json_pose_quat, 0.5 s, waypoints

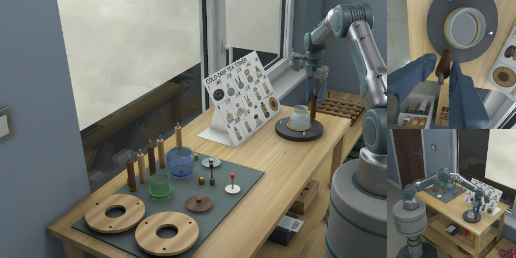R 468 -533 126, 0 0 -100, 100 -7 0, 31. Base. Camera -190 1222 946, 52 -72 -46, -82 -57 -4
{"arm": {"position": [0.468, -0.533, 0.126], "rotation": [0.001, 0.731, 0.682, -0.002], "gripper": 0.031}, "base": [0.000, 0.000, 0.000]}

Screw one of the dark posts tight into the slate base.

{"arm": {"position": [0.459, -0.520, 0.126], "rotation": [0.002, 0.219, 0.976, -0.002]}}
